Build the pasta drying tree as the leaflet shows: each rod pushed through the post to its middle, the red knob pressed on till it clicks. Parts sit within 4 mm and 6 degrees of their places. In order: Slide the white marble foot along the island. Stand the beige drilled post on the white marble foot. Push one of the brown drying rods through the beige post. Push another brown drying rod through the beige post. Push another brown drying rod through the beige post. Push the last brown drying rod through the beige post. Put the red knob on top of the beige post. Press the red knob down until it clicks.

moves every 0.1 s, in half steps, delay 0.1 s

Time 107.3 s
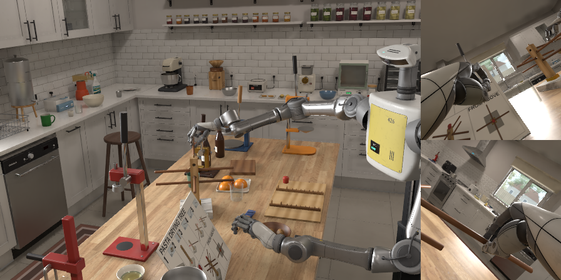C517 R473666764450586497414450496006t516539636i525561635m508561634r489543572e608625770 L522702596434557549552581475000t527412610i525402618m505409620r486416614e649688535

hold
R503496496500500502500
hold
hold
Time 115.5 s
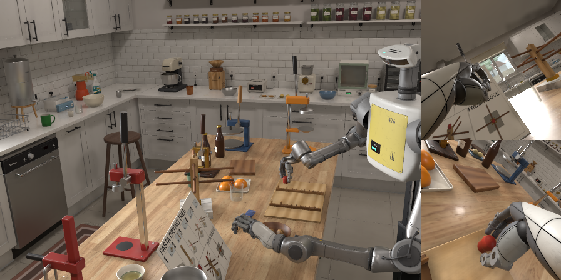C517 R592720775497600507471493595037t514521634i526574636m507575635r489543572e687661766 L522702596434557549552581475000t527412610i525402618m505409620r486416614e648688535

Rt501504500i500494500m500495500
Rt501505500i500494500m500495500
Rt500501500i500496500m500495500
Rt500505499i499497499m500498499
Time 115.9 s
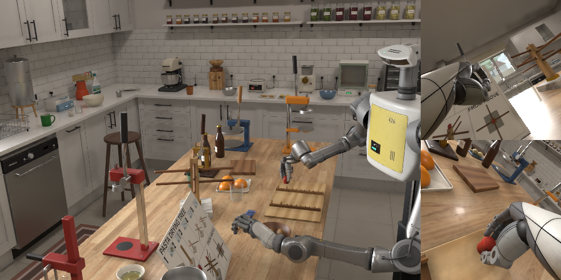C517 R592720775497600507471493595029t514524634i526568636m507569636r489543572e687661766 L522702596434557549552581475000t527412610i525402618m505409620r486416614e648688535

Rt501513497i499494497m500495497r500501497
Rt502522495i498491497m499492496r500500497
Rt502523494i498490497m499491496r500500497
Rt502522494i498489496m500490496r500500497
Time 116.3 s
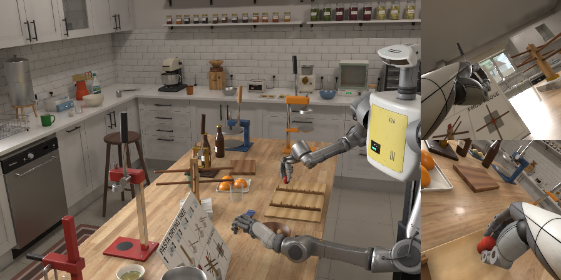C517 R592720775497600507471493595026t515526634i525568636m506569635r489543569e687661766 L522702596434557549552581475000t527412610i525402618m505409620r486416614e648688535

Rt502521494i498488496r500500497
Rt501521494r500500497
Rt501521494r500501497
Rt501521494r500501497
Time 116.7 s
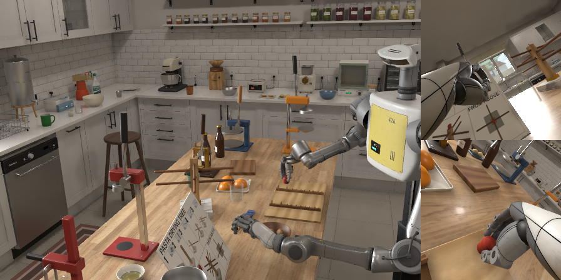C517 R592720775497600507471493595026t515526634i525568635m507569635r489544565e687661766 L522702596434557549552581475000t527412610i525402618m505409620r486416614e648688535

Rt501521494r500501497
R502494500t501521494r500501497
R502486500t501521494
R502476498t501521495r500501499
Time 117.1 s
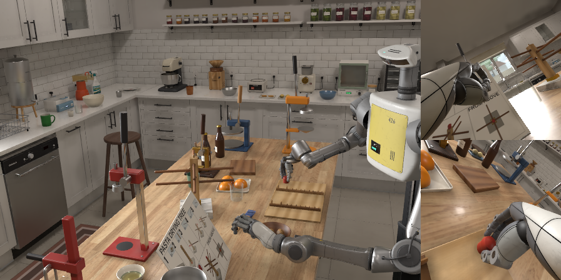C517 R592719775497600507471493595026t515526634i525568635m507569635r489545561e688661766 L522702596434557549552581475000t527412610i525402618m505409620r486416614e648688535

R502462498t501521495r500501499
R502448498t501522494e495478515
R502440498t501522494
R502438498t501522494
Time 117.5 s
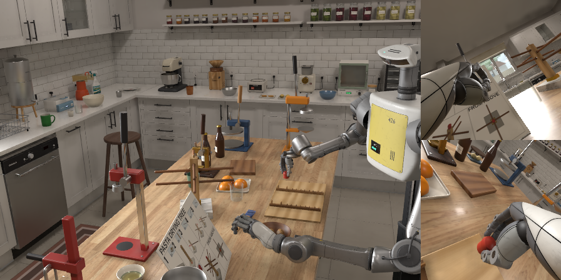C517 R592711775497600507471492595026t515526634i525568635m507569635r489546560e688658767 L522702596434557549552581475000t527412610i525402618m505409620r486416614e648688535

R502446498t501522494
R502460498t501522494
R502478498t501522494
R502490498t501522494
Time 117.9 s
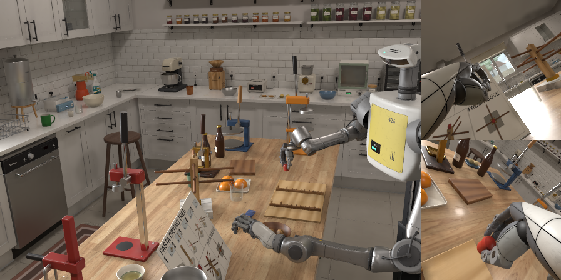C517 R592702775497600507471493595026t515526634i525568635m507569635r489546560e687655770 L522702596434557549552581475000t527412610i525402618m505409620r486416614e648688535

Rt501522494
Rt501522494
Rt501522494
R494498499t501522494
R478496496502498500500t501522494e474498509
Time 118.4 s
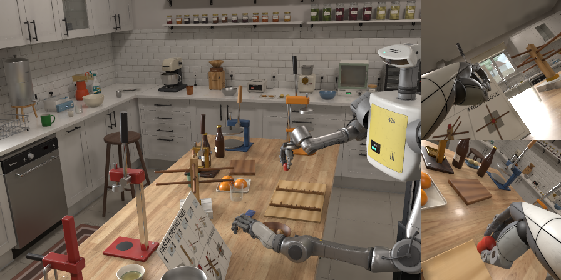C517 R592702775497600507471493595026t515526634i525568635m507569635r489546560e687655770 L522702596434557549552581475000t527412610i525402618m505409620r486416614e648688535

R453492493502494500500t501522494
R425488489500488500500t501522495
R402482483500484498500t501522495e404504514
R387470472500478500500t501522494e391496515
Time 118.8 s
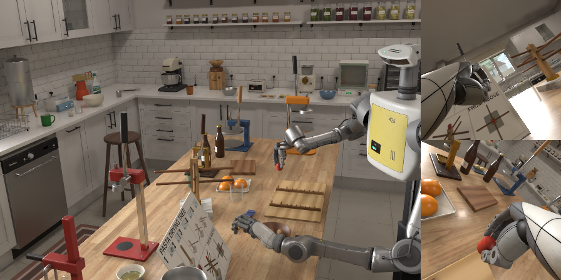C517 R577700773498600507464492593026t515526634i525568635m507569635r489546560e672655773 L522702596434558549552581475000t527412610i525402618m505409620r486416614e648688535

R383462463500474500500t501522494e389488513
R389454454500468500500t501522494e395484508
R394448447500466500500t500522494i499489497e402478503
R400444439500462502500t500522494e406476500
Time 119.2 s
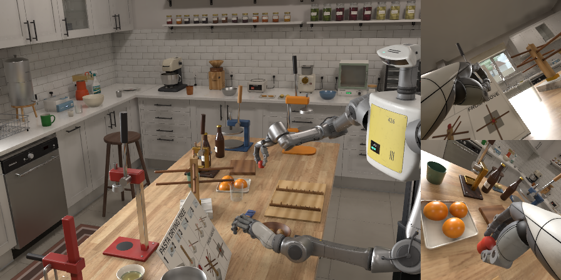C517 R553692765497600507445492583026t515526634i526568635m507569635r489546560e650652775 L521702596434558549553581475000t527412610i525402618m505409620r486416614e649688535

R403440434500460502500t500522494e409474496
R406438430500458502500t500522494e412474491
R410434427500458502500t500522494e415472487
R413434424498458502500t500522494e418474484
